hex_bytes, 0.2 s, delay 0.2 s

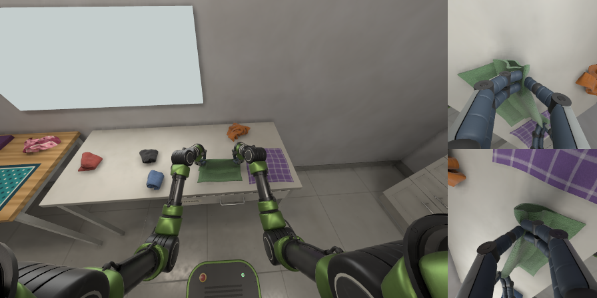R 69 717 554, -17 94 30, 45 35 -82, 0, tips 0 -6 146, 12 6 147, -12 9 147. L -119 716 544, 14 94 32, 38 -35 86, 3, tips 0 11 147, 12 -8 146, -12 -9 147. Base. Head -3 49. Camera 1600, 0 75 66, 100 0 0

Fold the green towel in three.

7C18907C58E27F6807FFF8008008008008008008008008007AE77A7C872E7F27F5FFF800800800800800800800800800800800800800800
